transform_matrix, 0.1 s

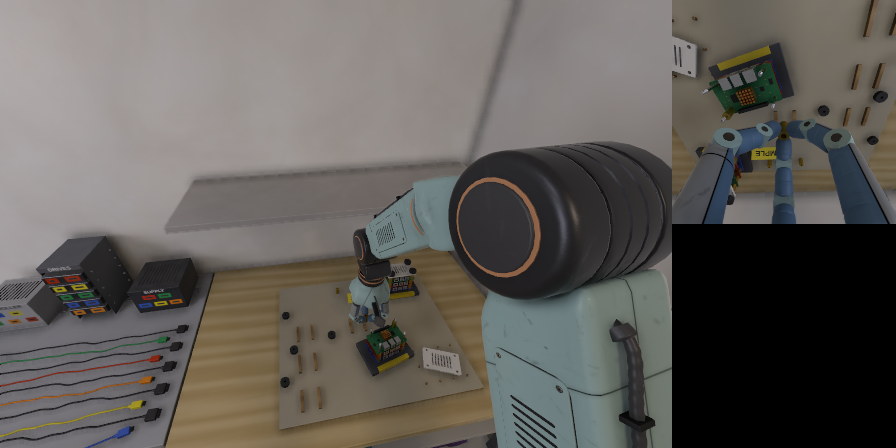R 467 46 152, 7 -1 -100, 54 84 3, 8, tips 0 -12 146, 10 6 146, -10 6 146. Base. Camera 56 195 734, 81 -14 -56, -17 -99 0
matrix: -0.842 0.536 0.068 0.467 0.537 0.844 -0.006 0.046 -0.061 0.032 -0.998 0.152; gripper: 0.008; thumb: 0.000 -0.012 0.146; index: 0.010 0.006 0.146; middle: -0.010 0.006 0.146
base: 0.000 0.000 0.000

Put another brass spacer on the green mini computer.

matrix: -0.814 0.580 0.040 0.454 0.580 0.815 -0.013 0.033 -0.040 0.013 -0.999 0.143; gripper: 0.000; thumb: 0.000 -0.008 0.144; index: 0.004 0.003 0.143; middle: -0.004 0.002 0.143
